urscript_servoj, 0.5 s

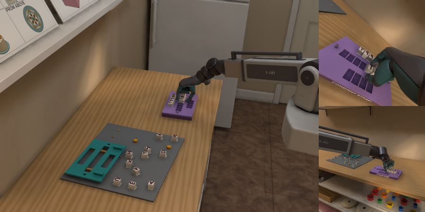R joints 33 73 96 41 -45 -64, 643 -259 843, 12 3 -99, 98 15 12, 12, tips 16 29 122, 16 78 123, 7 34 79, -8 29 71, -18 30 64. Torso joints 699. Base. Camera 109 1528 1753, 31 -83 -46, -93 -37 5
servoj([0.5677, 1.2694, 0.096, 0.7139, -0.7858, -1.1118])
rq_move(221)
set_thumb([0.016, 0.029, 0.122])
set_index([0.016, 0.078, 0.123])
set_middle([0.007, 0.034, 0.079])
set_ring([-0.008, 0.029, 0.071])
set_little([-0.018, 0.030, 0.064])
set_torso([0.699])
set_base([0.000, 0.000, 0.0000])

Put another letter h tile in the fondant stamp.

servoj([0.4577, 1.3289, 0.058, 0.6148, -0.7585, -0.9275])
rq_move(215)
set_thumb([0.015, 0.025, 0.122])
set_index([0.015, 0.072, 0.123])
set_middle([0.007, 0.036, 0.087])
set_ring([-0.008, 0.031, 0.077])
set_little([-0.018, 0.032, 0.068])
